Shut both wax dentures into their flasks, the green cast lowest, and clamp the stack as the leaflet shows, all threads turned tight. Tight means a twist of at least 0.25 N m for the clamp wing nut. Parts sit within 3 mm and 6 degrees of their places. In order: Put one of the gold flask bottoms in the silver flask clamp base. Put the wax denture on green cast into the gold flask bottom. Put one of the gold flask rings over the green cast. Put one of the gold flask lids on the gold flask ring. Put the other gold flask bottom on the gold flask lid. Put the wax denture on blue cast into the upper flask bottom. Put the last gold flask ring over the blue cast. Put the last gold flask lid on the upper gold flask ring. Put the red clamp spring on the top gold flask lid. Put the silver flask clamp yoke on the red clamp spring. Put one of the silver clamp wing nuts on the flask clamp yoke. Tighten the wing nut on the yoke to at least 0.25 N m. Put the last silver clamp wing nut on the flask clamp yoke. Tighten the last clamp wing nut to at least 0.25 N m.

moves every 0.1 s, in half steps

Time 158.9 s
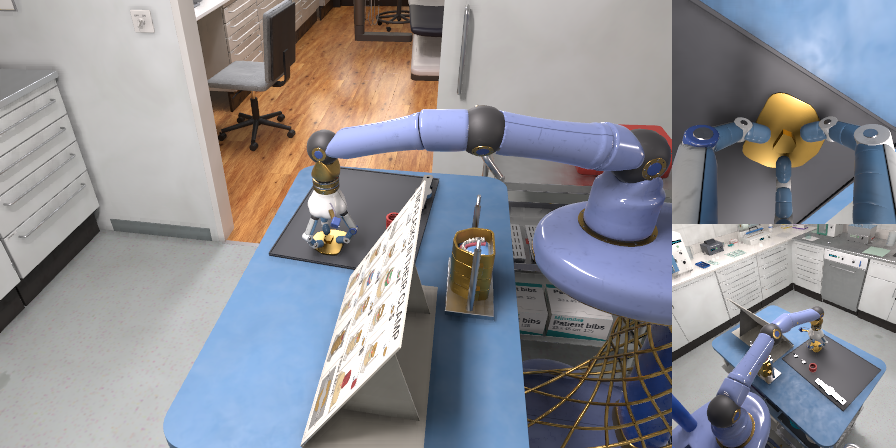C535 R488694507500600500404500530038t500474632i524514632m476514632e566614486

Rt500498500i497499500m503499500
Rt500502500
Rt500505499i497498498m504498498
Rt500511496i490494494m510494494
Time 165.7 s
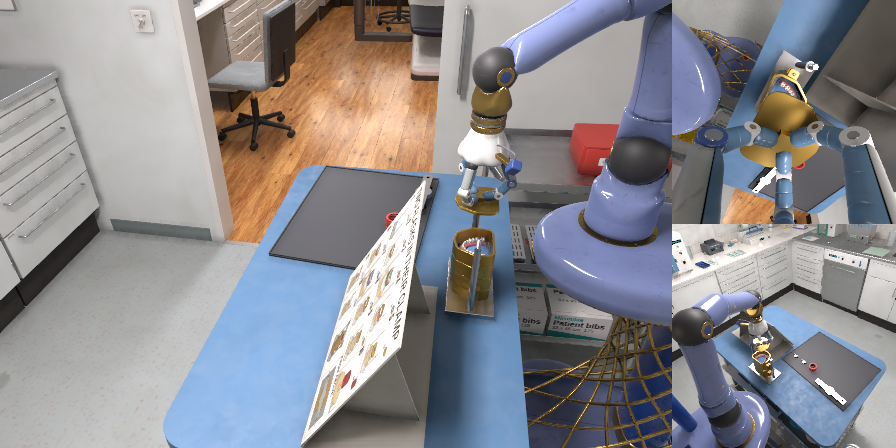C535 R562644465500600500402500519015t500484631i514508632m487507632e636551484

R510588487
R502576497e475508456
R500554500
R500534500
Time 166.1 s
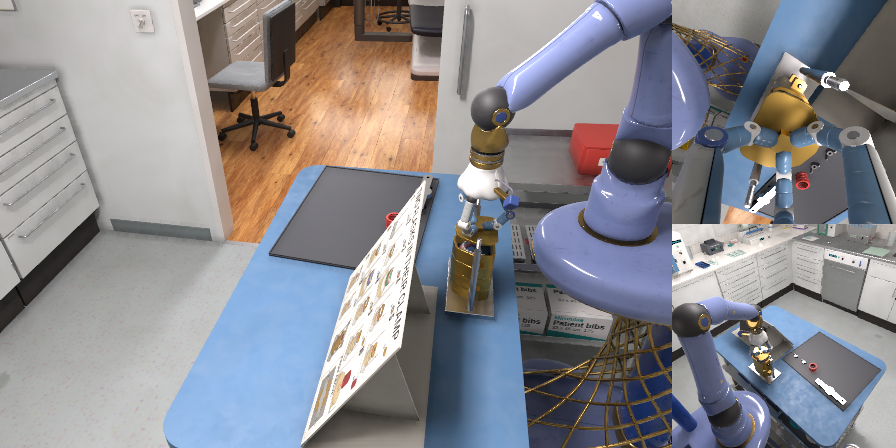C535 R563658464500600500402500519015t500484631i514508632m487507632e632552476

R499518502
R501506503
R500500500
R500500500
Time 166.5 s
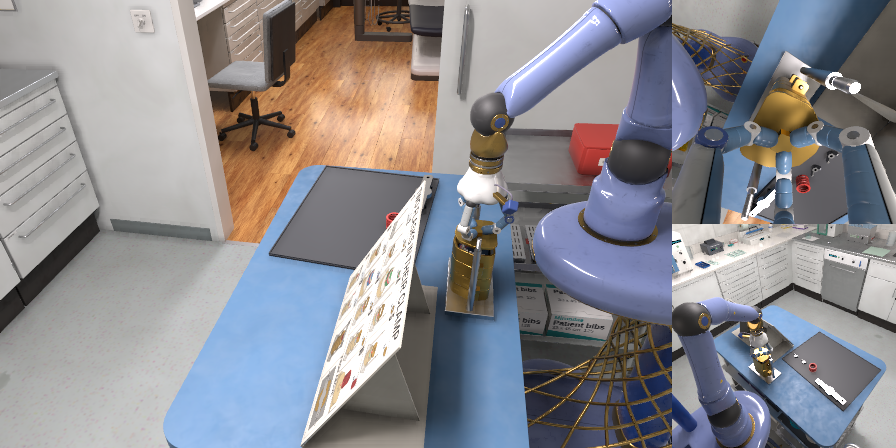C535 R563660464500600500402500520015t500484631i514508632m487507632e631553474

hold
R500498500
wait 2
R500502500500498500500
R498506499
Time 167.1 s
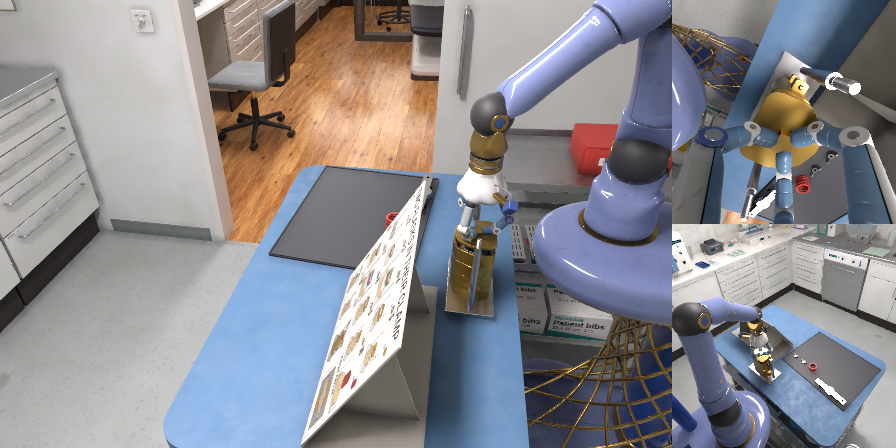C535 R563660464500600500402500519015t500484631i514508632m487507632e630553474

R498508499
R500506500
R501506503
R501506503
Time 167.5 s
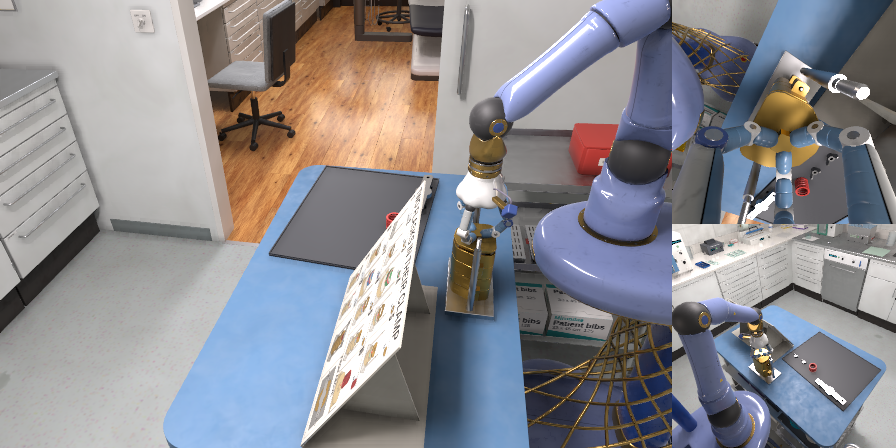C535 R563662464500600500402500519015t500484631i514508632m487507632e629553473

R500508500
R500506500
R500504500
hold
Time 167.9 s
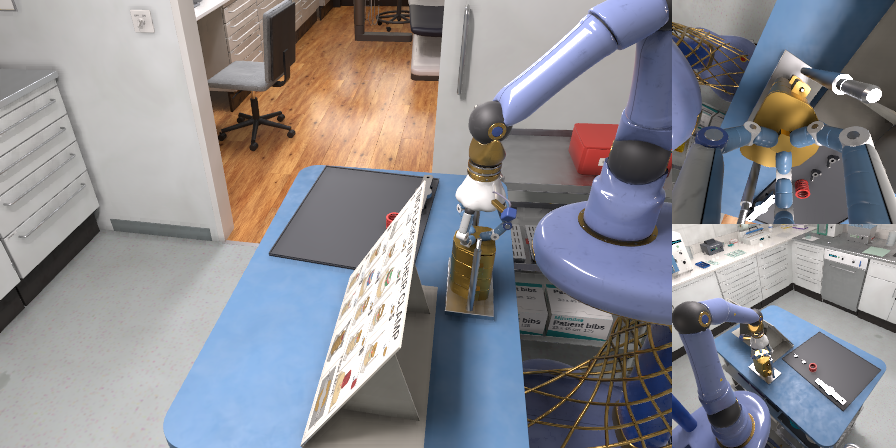C535 R563664464500600500402500519015t500484631i514508632m487507632e629554472

hold
hold
R503498499
hold
hold
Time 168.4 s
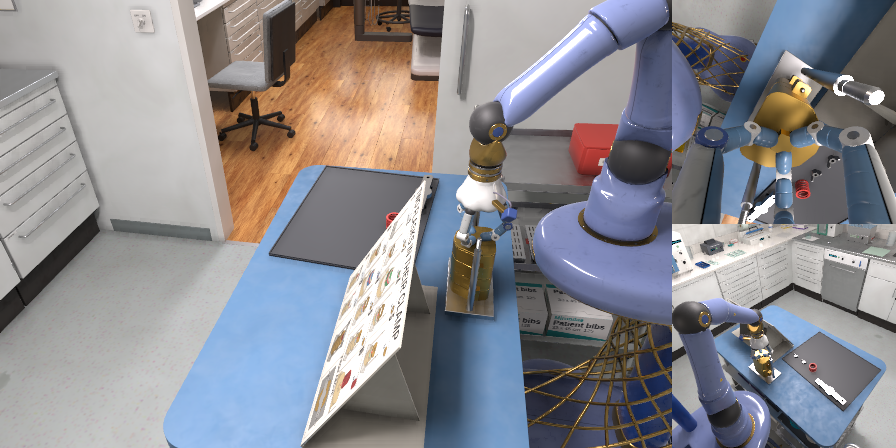C535 R563664464500600500402500519015t500484631i514508632m487507632e629554472

R502502501t500510494i485492489m515492488
Rt500503498i494497497m506497497
Rt500499500i500501500m500500501
Rt500498500i501501500m499501500
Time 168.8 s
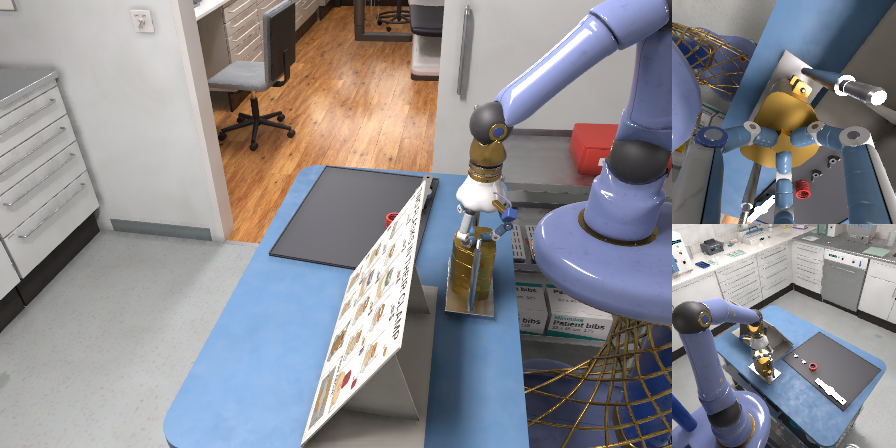C535 R563664464500600500402500519015t500484632i514508632m487507632e629553472

Rt500498500i502501500m498501500
Rt500498500i502501500m497501500
Rt500494500i505503500m493504500
Rt500491502i508504501m491505501
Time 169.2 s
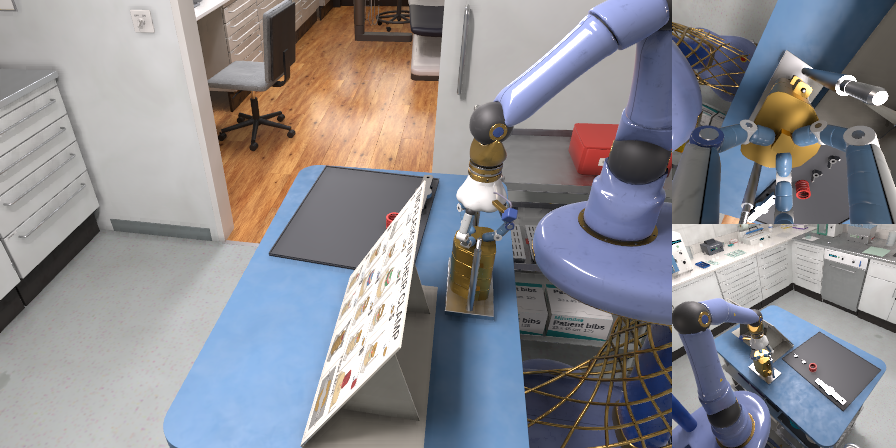C535 R563664464500600500402500519024t500479632i517510632m483510632e629554472

Rt500491502i508504501m491506501
Rt500493501i507504501m493504501
R500500500m495503501
R500494500i503502501
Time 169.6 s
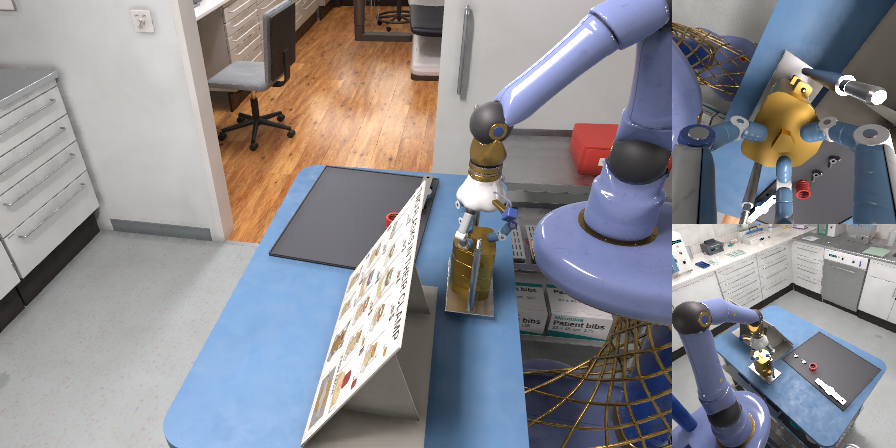C535 R563664464500600500402500519041t500471632i524514632m476514632e629553472

R500484500t500495501i501500501m499501501
R500472500t500501500i497499500m503498500
R500466500i497498500
R500474500
